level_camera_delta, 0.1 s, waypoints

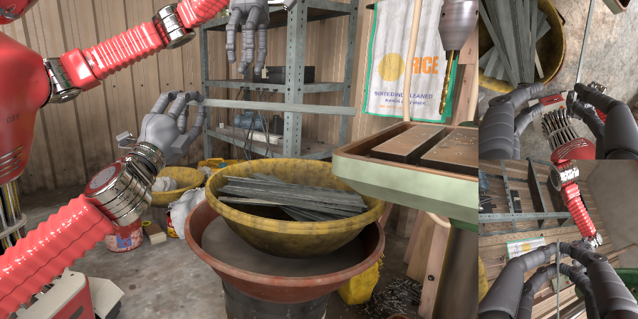R -95 63 607, 36 -48 80, -21 -87 -44, 0, tips 18 -5 145, 18 6 146, -18 6 146, -18 -6 146. L 14 -13 654, -12 93 -34, -29 -36 -89, 45, tips 18 31 147, 18 -30 147, -18 -30 147, -18 30 147. Camera 795, 0 29 96, 100 1 0

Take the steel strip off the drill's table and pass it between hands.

R466503515510490493500t500529480i500459468m500459467r500541467 L499504458495501501499t500500500i500500500m500500500r500500500
